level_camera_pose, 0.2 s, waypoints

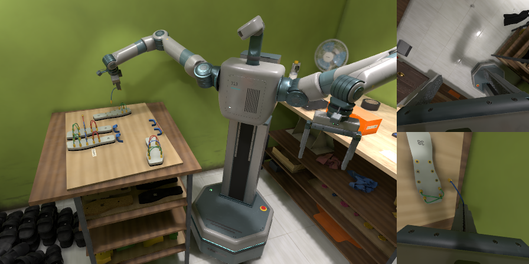R -513 649 1666, -4 83 56, -34 -54 77, 2. L 451 514 721, 0 100 0, -91 0 42, 128. Base. Camera 833, 2 51 86, 100 -4 0
R372662666496583556466446577002 L613628430500600500409500542128 B500500500

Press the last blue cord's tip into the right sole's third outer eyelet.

R370662661489580558485441579000 L613629430500600500409500542128 B499500500
